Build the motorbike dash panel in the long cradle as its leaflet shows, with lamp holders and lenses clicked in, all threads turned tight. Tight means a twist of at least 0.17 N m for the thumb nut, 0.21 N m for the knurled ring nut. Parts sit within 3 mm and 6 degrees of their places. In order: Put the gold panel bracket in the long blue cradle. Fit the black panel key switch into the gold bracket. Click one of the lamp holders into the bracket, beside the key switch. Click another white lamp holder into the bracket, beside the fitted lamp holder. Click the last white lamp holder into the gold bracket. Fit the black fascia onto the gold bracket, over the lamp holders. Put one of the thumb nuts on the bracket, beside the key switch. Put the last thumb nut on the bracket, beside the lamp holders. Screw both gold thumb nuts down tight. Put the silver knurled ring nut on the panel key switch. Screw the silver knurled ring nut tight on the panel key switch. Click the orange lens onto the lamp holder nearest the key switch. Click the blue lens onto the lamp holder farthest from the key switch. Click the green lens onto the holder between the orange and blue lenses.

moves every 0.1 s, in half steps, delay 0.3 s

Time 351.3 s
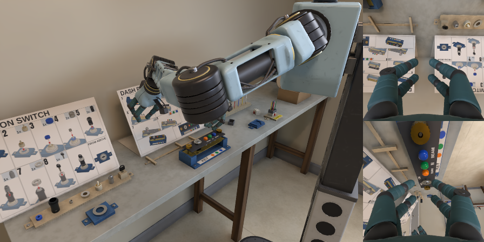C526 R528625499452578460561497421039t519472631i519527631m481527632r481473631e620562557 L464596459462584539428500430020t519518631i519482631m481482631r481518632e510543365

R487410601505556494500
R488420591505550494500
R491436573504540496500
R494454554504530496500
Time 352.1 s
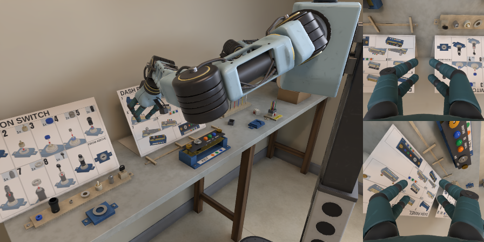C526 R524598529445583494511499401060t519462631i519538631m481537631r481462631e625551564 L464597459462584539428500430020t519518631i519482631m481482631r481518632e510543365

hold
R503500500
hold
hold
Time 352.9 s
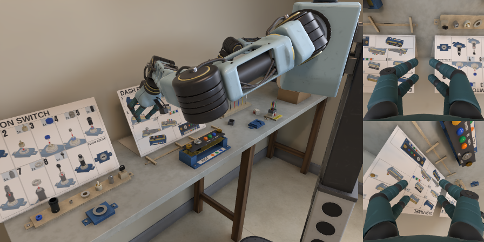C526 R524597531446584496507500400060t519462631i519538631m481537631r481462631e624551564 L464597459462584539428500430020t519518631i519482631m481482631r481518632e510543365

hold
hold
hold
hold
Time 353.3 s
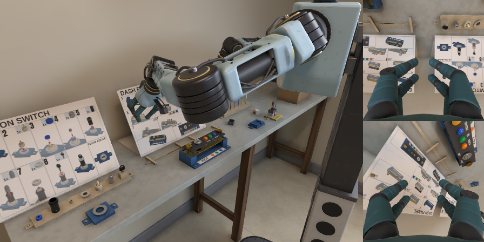C526 R524597531446584496507500400060t519462631i519538631m481537631r481462631e624551564 L464597459462584539428500430020t519518631i519482631m481482631r481518632e510543365

done
